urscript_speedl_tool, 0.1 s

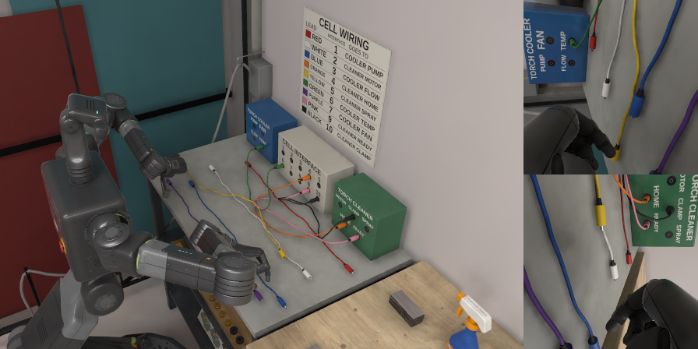R -5 1164 1065, 41 71 -57, 82 -1 57, 19, tips 15 23 124, 15 71 125, 6 43 74, -10 40 66, -21 39 60. L -340 1163 1611, -33 71 63, -88 0 -47, 19, tips 15 -23 124, 15 -71 125, 6 -44 74, -10 -40 66, -22 -39 60. Base. Camera 1215, 0 59 81, 100 0 0

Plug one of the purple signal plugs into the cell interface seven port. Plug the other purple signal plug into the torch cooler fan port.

speedl(in_tool([0.006, -0.002, 0.015, 0.04, -0.02, 0.07]), a=5) # right
rq_move(205) # right
set_thumb([0.000, 0.000, 0.000]) # right
set_index([0.000, 0.000, 0.000]) # right
set_middle([0.000, 0.000, 0.000]) # right
set_ring([0.000, 0.000, 0.000]) # right
set_little([0.000, 0.000, 0.000]) # right
speedl(in_tool([0.007, 0.002, 0.011, -0.07, -0.01, -0.04]), a=5) # left
rq_move(205) # left
set_thumb([0.000, 0.000, 0.000]) # left
set_index([0.000, 0.000, 0.000]) # left
set_middle([0.000, 0.000, 0.000]) # left
set_ring([0.000, 0.000, 0.000]) # left
set_little([0.000, 0.000, 0.000]) # left
set_base([0.000, 0.000, 0.00])
